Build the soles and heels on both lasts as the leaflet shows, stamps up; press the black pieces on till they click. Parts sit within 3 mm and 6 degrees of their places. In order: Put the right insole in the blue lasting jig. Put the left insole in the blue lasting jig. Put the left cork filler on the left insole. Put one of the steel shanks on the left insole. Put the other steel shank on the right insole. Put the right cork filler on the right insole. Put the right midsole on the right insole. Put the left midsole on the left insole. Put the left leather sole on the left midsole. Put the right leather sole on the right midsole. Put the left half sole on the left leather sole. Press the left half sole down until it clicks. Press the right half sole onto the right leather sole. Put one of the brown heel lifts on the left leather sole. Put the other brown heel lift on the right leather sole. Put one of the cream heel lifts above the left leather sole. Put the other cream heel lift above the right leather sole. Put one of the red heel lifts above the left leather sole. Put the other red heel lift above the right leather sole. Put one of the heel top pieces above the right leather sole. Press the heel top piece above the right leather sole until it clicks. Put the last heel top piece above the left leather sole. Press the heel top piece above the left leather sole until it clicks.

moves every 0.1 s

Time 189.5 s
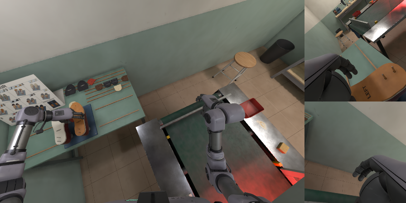C567 R575648307500600500496500600071t515504625i524589625m505589625r489540566l473538559e580649219 L367673292499600501408500461077t515499624i525407625m505407625r489460566l473462559e371610210

L500486500
L500493500
hold
hold
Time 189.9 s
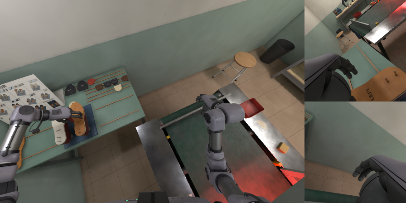C567 R575648307500600500496500600071t515504625i524589625m505589625r489540566l473538559e580649219 L367669292499600501408500461076t515499624i525407625m505407625r489460566l473462559e369606210

L508496501500494500500m500499500
L518492503500487500500
L530488505500480500500
L539485507500474500500
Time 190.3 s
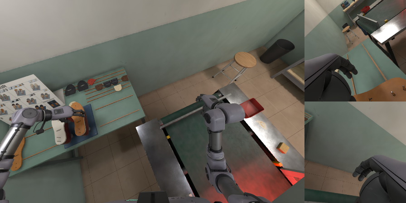C567 R575648307500600500496500600071t515504625i524589625m505589625r489540566l473538559e580649219 L374666293498600501416499446077t515499624i525407625m505407625r489460566l473462559e366599204

L543484508500472499500
L543484508500472499500
L545484507501473499500
L547483507501473498500
